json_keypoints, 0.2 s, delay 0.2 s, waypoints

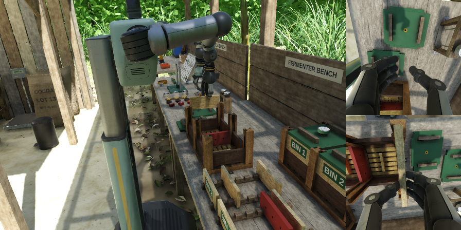R 398 176 243, -6 6 -100, -11 99 7, 8, tips 0 -14 144, 23 12 146, 0 11 147, -23 11 146. L 404 433 219, 0 1 -100, 99 10 0, 24, tips 0 22 145, 23 -20 147, 0 -20 147, -23 -20 147. Base. Camera 152 -1165 690, 2 93 -38, 99 -6 -8
{"right": {"points": [405.1, 169.1, 362.6, 399.3, 162.7, 242.1, 396.1, 190.0, 244.0], "thumb": [0.0, -13.9, 144.1], "index": [23.0, 11.5, 146.1], "middle": [0.0, 11.3, 146.7], "ring": [-23.0, 11.2, 146.3]}, "left": {"points": [404.0, 432.2, 338.5, 426.2, 435.4, 218.6, 382.5, 430.8, 218.4], "thumb": [0.0, 21.8, 144.9], "index": [23.0, -19.8, 146.7], "middle": [0.0, -19.8, 146.7], "ring": [-23.0, -19.9, 146.8]}, "base": [0.0, 0.0, 0.000]}

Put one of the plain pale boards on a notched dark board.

{"right": {"points": [403.0, 170.6, 316.6, 394.9, 165.7, 196.5, 393.1, 185.6, 197.5], "thumb": [0.0, 14.1, 129.0], "index": [23.0, -5.3, 138.3], "middle": [0.0, -7.7, 137.8], "ring": [-23.0, -5.7, 138.3]}, "left": {"points": [404.1, 432.8, 338.2, 426.2, 435.6, 218.4, 382.9, 431.0, 218.1], "thumb": [0.0, 22.7, 145.1], "index": [23.0, -20.6, 146.8], "middle": [0.0, -20.6, 146.8], "ring": [-23.0, -20.6, 146.8]}, "base": [-0.5, 0.0, 0.000]}
